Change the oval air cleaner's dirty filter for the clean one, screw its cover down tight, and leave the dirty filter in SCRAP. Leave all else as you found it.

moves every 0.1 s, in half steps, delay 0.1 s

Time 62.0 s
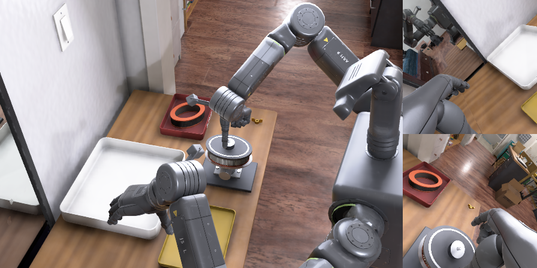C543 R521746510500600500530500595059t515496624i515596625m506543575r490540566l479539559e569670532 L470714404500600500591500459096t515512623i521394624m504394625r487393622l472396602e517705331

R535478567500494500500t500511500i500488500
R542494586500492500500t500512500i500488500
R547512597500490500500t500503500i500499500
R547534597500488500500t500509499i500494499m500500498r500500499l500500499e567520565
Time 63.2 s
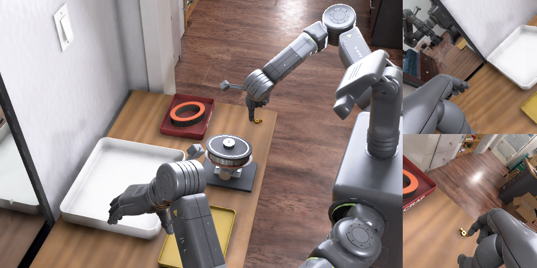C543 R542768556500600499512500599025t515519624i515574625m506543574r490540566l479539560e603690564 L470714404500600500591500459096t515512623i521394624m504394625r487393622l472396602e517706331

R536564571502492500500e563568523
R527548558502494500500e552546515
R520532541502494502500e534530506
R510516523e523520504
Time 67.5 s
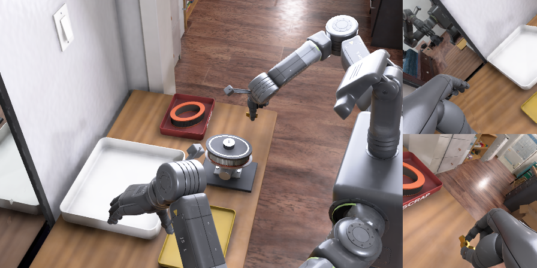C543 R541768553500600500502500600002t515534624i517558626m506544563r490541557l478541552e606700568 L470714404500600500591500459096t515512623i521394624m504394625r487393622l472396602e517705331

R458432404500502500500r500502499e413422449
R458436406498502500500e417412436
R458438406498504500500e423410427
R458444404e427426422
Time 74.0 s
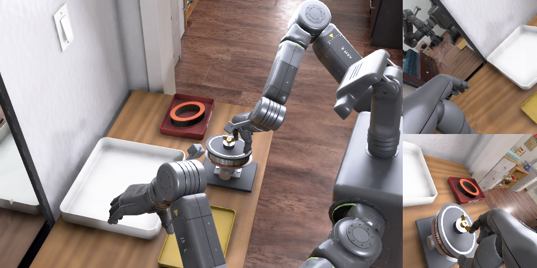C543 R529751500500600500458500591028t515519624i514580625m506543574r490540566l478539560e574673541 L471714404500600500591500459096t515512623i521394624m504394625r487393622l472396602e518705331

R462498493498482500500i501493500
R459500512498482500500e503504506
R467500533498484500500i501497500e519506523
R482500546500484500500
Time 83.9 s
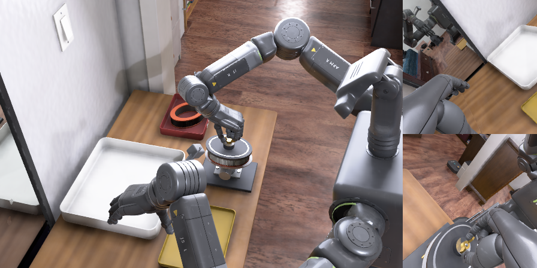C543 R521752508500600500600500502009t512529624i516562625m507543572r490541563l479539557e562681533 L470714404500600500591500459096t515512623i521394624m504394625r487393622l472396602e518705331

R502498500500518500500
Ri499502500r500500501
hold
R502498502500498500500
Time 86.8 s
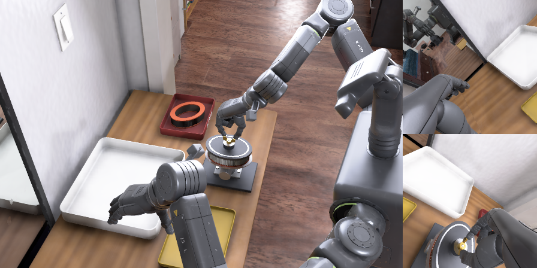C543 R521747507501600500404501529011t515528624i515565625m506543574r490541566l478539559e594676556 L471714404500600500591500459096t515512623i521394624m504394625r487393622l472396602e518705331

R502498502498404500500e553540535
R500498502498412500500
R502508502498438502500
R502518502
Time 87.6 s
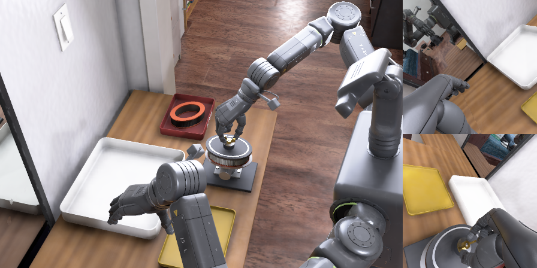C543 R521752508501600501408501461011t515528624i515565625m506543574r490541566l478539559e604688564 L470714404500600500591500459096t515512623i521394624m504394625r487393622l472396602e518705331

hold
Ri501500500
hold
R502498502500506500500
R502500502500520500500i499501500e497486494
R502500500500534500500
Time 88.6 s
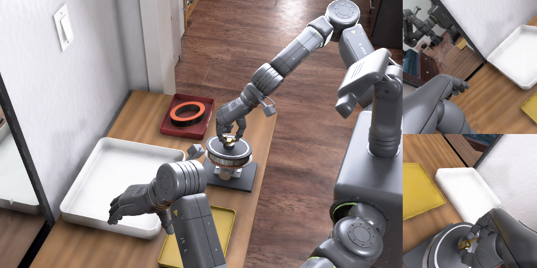C543 R521753508501600500401501486011t515528624i515565625m506543574r490541566l478539559e602685563 L470714404500600500591500459096t515512623i521394624m504394625r487393622l472396602e518705331

R500498500500544500500i500501500e475482486
R502500500500544500500t502506499i500496499m500500499
R502502500500544500500t503512498i501491498m500500497r500500497l501500498 L502498500
R502502500500544500500t505515496i501487496
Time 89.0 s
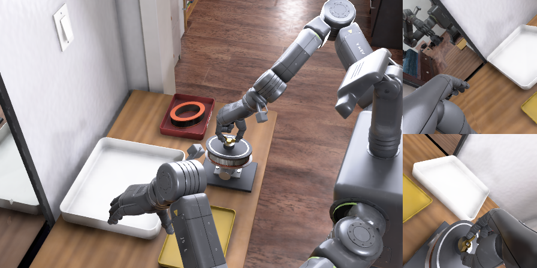C543 R521753508500600500401500514013t511527624i516565625m506543574r490541566l478539559e598682560 L471714404500600500591500459096t515512623i521394624m504394625r487393622l472396602e518705331

R502502502500546500500m500500497r500500497l501500497
R502502502500542500500t506513497i501489497m500500497r500500497
R502500502500532500500m500500497l500500498e472486479
R502500502500522500500m500500497r500500497l500500498
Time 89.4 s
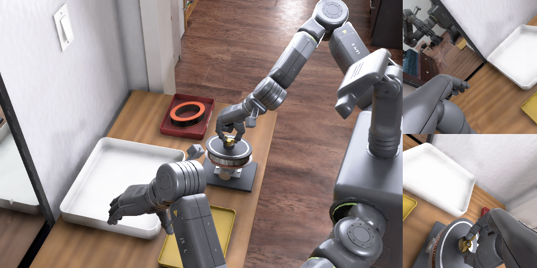C543 R520753507500600500409500541007t509531623i516562624m506544570r490541562l479540556e591680557 L470714404500600500591500459096t515512623i521394624m504394625r487393622l472396602e518705331

R502500502500516500500t508511498m500500497l500501498
R504500501500516500500t508508499i500494499m500500497r500501497l500501498
R504500501500516498500t507505499i499496499m500500497l500501498
R502502502500516498500t508503500i499497499
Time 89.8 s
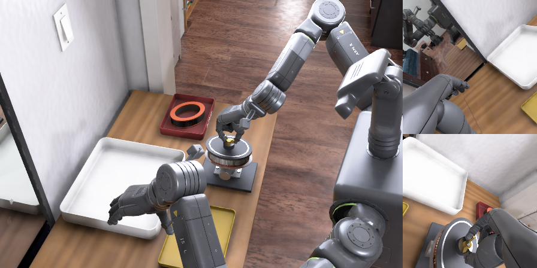C543 R520753507500600500414500551007t508531623i517562625m506544567r490541559l479540553e588679554 L470714404500600500591500459096t515512623i521394624m504394625r487393622l472396602e518705331

R503502504500516498500t507502500i499498499m500501500r499501500
R505502503500516500500t507501501i499500500m500500502r499500501l500500501
R504502501500516500500m500500503r500500503l500499502
R504502501502516500500m500500503l501499503
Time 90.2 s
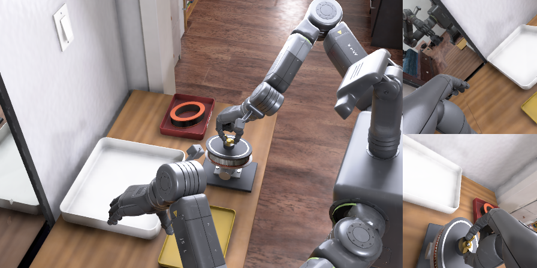C543 R520753507500600500419500559009t508530623i517562624m506544566r490542558l478541552e586678553 L470714404500600500591500459096t515512623i521394624m504394625r487393622l472396602e518705331

R505502503500518498500t507501500i498500500m500500503r500500503
R505502503500518498500i498501500l501500502
R505502503500516498500m500500502r500499502
R507502503500516500500t508501501m500500502r500499502l500500502
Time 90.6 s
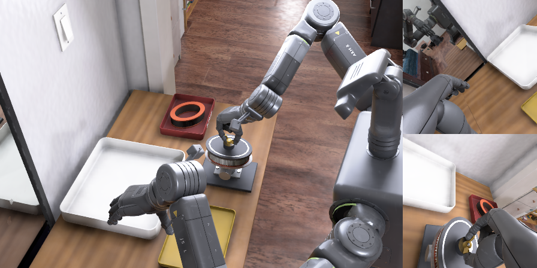C543 R520753507500600500426500567009t507529623i517563625m506544569r490541561l479540556e583677551 L470714404500600500591500459096t515512623i521394624m504394625r487393622l472396602e518705331

R507502503500516500500t509503500i499499500
R507504503500516500500t509505500i499497500m500500499r500500499l500500499
R505504503500516498500i499498500m500500498r500501498
R505504503500518498500t509503500
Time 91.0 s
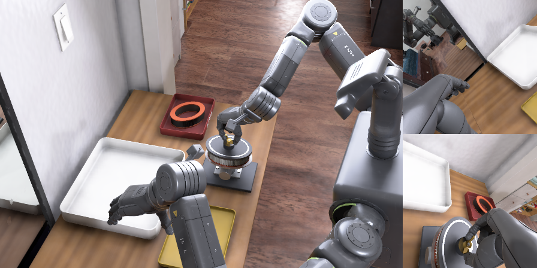C543 R520753507500600501432499573009t507529623i517562625m506544571r490540563l479540557e581677549 L470714404500600500591500459096t515512623i521394624m504394625r487393622l472396602e518705331

R507504503500522498500i498500500
R507504503500522498500t508502501
R507504503500516498500t509502501i498501500m500500501r500500501l500500501
Rt509501501i498502500m500500502
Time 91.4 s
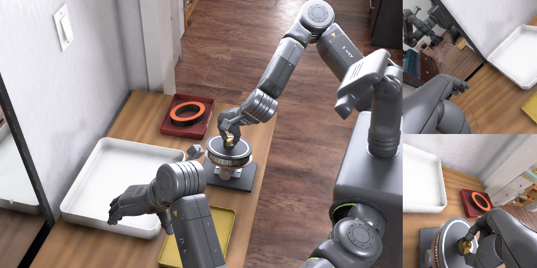C543 R520753507500600501441499581009t506529623i517562625m506544569r490541561l479540556e579677547 L470714404500600500591500459096t515512623i521394624m504394625r487393622l472396602e518705331

Rr500499502
Rm500500502l501500501
Rt510501501
R504502501500490498500t509497501i498505501r500500501l500500501
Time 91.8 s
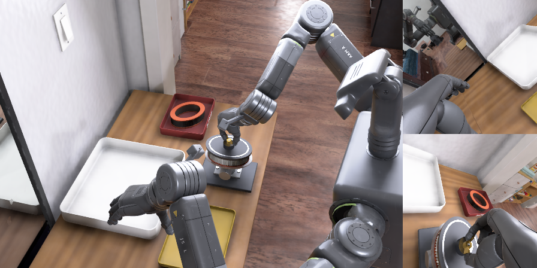C543 R520753507500600501443499582009t505529624i517562625m506543571r490540563l479540557e578677547 L470714404500600500591500459096t515512623i521394624m504394625r487393622l472396602e518705331

R504500501498476500500t509489501i497513501m500500502r500500502l500500501e519500513
R504496501498464500500t508482501i498520501m500500502l500500502
R502494502498460500500t508481501i498521501m500500502r500500502
R500486502500466500500i499515500
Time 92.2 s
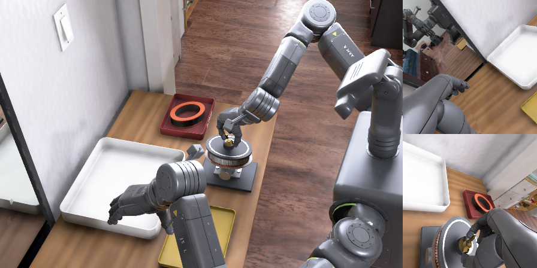C543 R520753507500600500433500574024t512519625i516573626m506543573r490540565l479540558e581677549 L470714404500600500591500459096t515512623i521394624m504394625r487393622l472396602e518705331

R502480500500476502500t501496500i500505500l500499501
R502474500500482502500i500500499
R502470500500484500500i500498500
R504464499498488500500
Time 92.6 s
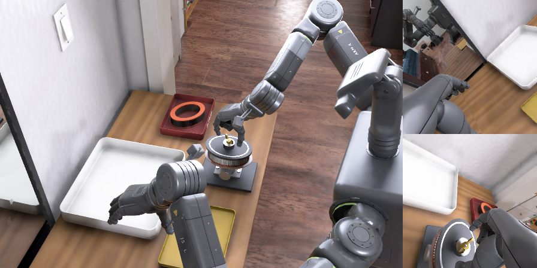C543 R520750508499600500420499561041t515509625i515585625m506543574r490540566l478539560e587677552 L470714404500600500591500459096t515512623i521394624m504394625r487393622l472396602e518705331

R508456497
R522446486500498500500
R536434473e522460486
R546436463e523456483
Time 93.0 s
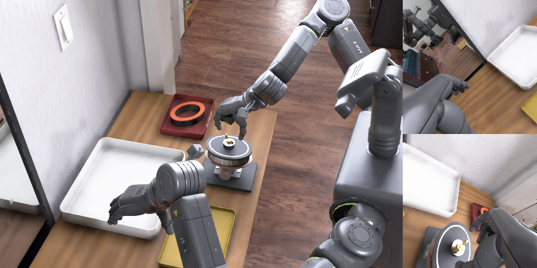C543 R521742507500600500417500556040t515509625i515584626m506543574r490540566l478539560e591674553 L470714404500600500591500459096t515512623i521394624m504394625r487393622l472396602e518705331

R550446462e521462484
R543460468e516472487
R531470478e512478490
R516484489
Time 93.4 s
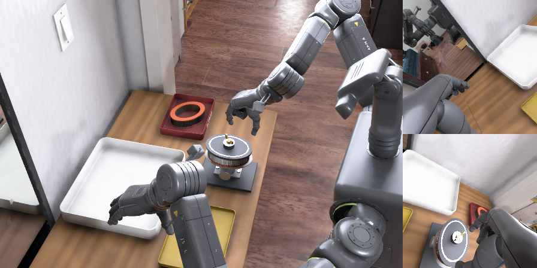C543 R530732500499600500417499556040t515509625i515584626m506543574r490540566l478539560e595667550 L471714404500600500591500459096t515512623i521394624m504394625r487393622l472396602e518705331

R509492496
hold
hold
hold
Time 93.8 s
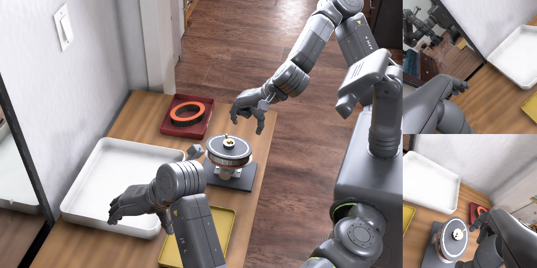C543 R532730498500600500417500556040t515509625i515584626m506543574r490540566l478539560e596665549 L470714404500600500591500459096t515512623i521394624m504394625r487393622l472396602e518705331

hold
hold
hold
hold
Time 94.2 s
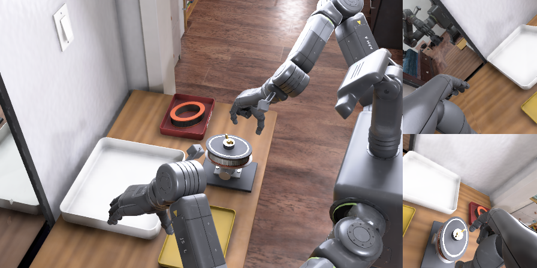C543 R532730498500600500417500556040t515509625i515584626m506543574r490540566l478539560e596665549 L470714404500600500591500459096t515512623i521394624m504394625r487393622l472396602e518705331

hold
hold
hold
hold
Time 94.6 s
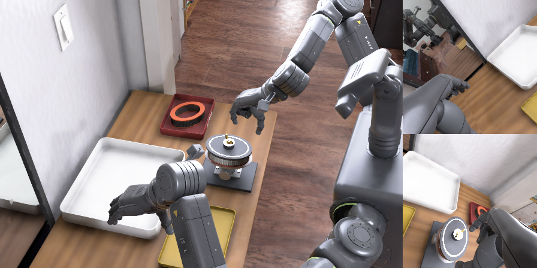C543 R532730498500600500417500556040t515509625i515584626m506543574r490540566l478539560e596665549 L470714404500600500591500459096t515512623i521394624m504394625r487393622l472396602e518705331

done
